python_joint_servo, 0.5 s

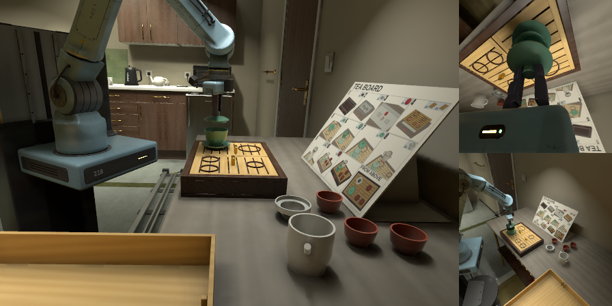R joints -3 23 28 115 -29 53 16, 451 184 987, 0 0 -100, -18 98 0, 18. Torso joints 508. Base. Camera 855 -548 1098, -42 86 -28, 89 45 3
arm.servo_j([-0.051, 0.398, 0.491, 2.012, -0.504, 0.926, 0.271])
arm.gripper.move(0.018)
torso.move(0.508)
base.move(0.000, 0.000, 0.000)

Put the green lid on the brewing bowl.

arm.servo_j([-0.070, 0.441, 0.467, 2.044, -0.515, 0.841, 0.325])
arm.gripper.move(0.000)
